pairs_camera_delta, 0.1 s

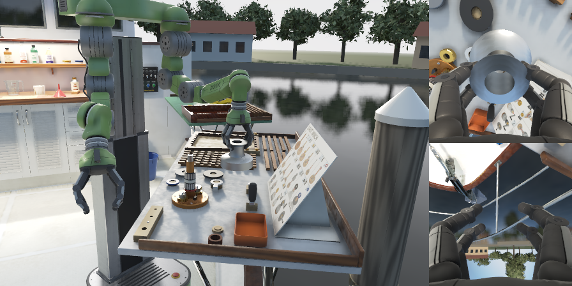R -290 160 852, 18 92 -34, 95 -7 32, 54, tips 18 -35 146, 18 35 147, -18 35 147, -18 -35 147. L 92 11 1341, -2 96 28, 95 -7 31, 46, tips 19 32 145, 18 -29 145, -18 -29 145, -18 27 145. Base. Camera 549, 2 -96 -28

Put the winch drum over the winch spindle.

R: position x=+0 y=+1 z=+0 rotation rx=+0.1 ry=+0.0 rz=-0.1 grip=+1 thumb thumb_x=+0 thumb_y=+0 thumb_z=+0 index index_x=+0 index_y=+0 index_z=+0 middle middle_x=+0 middle_y=+0 middle_z=+0 ring ring_x=+0 ring_y=+0 ring_z=+0 | L: position x=-37 y=-25 z=-44 rotation rx=+0.0 ry=-0.1 rz=+0.2 grip=-14 thumb thumb_x=+0 thumb_y=-22 thumb_z=-6 index index_x=+0 index_y=+35 index_z=-13 middle middle_x=+0 middle_y=+35 middle_z=-14 ring ring_x=+0 ring_y=-31 ring_z=-12 | base forward=+0 left=+0 turn_left=+0.0
